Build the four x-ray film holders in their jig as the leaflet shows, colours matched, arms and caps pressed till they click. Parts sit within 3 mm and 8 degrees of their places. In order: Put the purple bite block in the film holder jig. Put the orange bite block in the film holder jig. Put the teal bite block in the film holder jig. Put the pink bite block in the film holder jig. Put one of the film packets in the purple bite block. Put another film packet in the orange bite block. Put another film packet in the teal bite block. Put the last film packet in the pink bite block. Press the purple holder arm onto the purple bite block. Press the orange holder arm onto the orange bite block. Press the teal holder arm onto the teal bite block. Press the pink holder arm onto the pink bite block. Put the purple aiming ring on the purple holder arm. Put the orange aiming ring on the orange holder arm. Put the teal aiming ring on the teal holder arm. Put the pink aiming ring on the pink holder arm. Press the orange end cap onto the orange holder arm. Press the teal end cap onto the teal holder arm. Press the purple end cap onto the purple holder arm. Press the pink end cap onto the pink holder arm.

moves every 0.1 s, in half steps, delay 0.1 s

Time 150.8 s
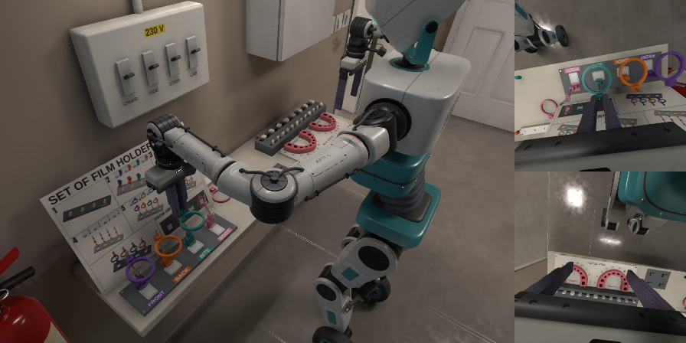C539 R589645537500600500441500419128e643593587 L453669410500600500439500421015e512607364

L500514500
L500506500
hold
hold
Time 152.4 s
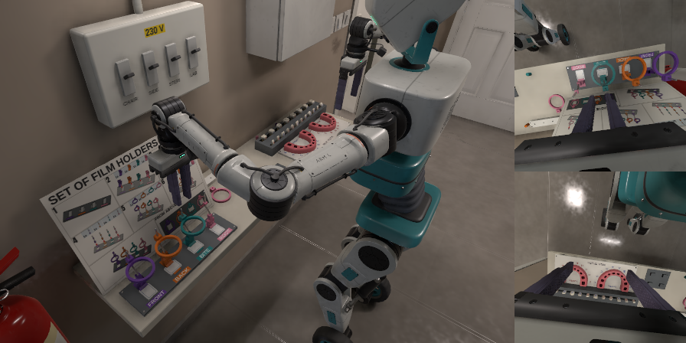C539 R589645537500600500441500419128e643593587 L457657418497600502439500421025e511606366

L545494594507498508500
L545504594507500508500
L546512591507500508500
L543528586508500507500e485508525
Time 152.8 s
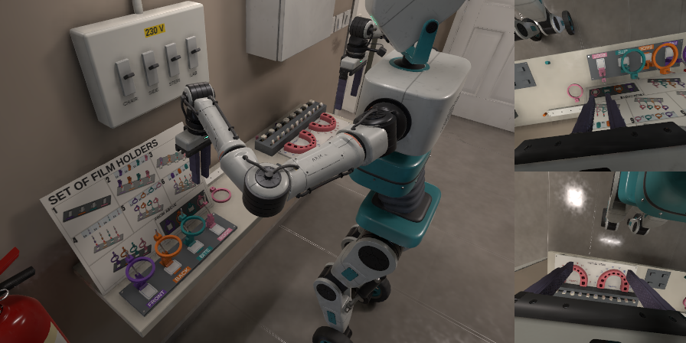C539 R589645537500600500441500419128e643593587 L465656436491599505440499420025e509607369

L539548579508500507500
L530566571508500507500
L519576565507500508500
L498580561508500509500
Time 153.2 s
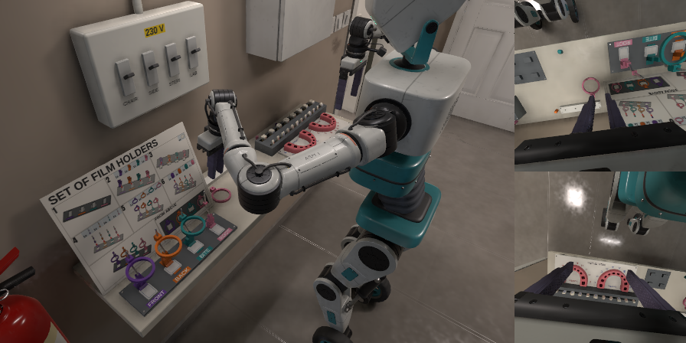C539 R589645537500600500441500419128e643593587 L473670455484598511440499420025e505612376

L479580559509500508500
L465576551508498507500
L459566540507498508500
L470550524
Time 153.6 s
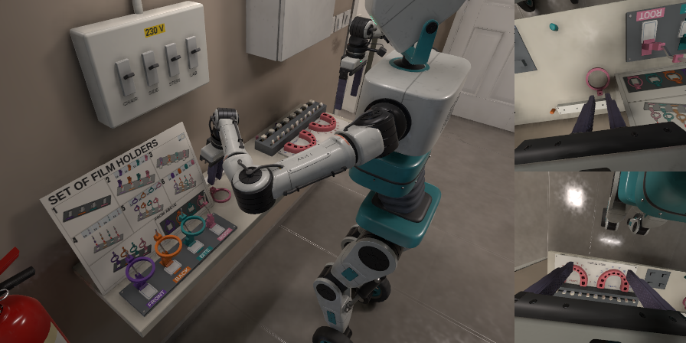C539 R589645537500600500441500419128e643593587 L467687466479596516441501419025e503620383

L486534508
L494518501
hold
hold
